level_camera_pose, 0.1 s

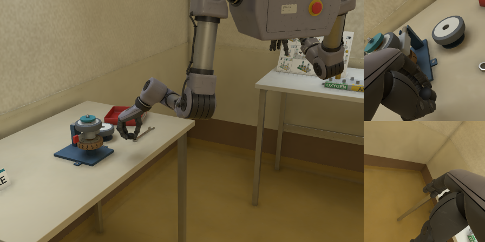R 450 412 1908, 0 100 0, -34 0 94, 96, tips 15 -12 123, 26 105 124, 5 106 125, -16 106 122, -40 102 103. L -201 654 1495, 0 100 0, 98 0 -21, 18, tips 15 -29 124, 22 -62 126, 5 -62 125, -11 -55 122, -30 -56 109. Base. Camera 737, 0 37 93, 100 0 0
R612603727500600500466500594096t500500500i500500500m500500500r500500500l500500500 L450663624500600500598500479018t500500500i500500500m500500500r500500500l500500500 B500500500

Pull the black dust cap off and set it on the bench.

L453673624500600500598500479003t502484496i499512496m500504499r500499500l499499500
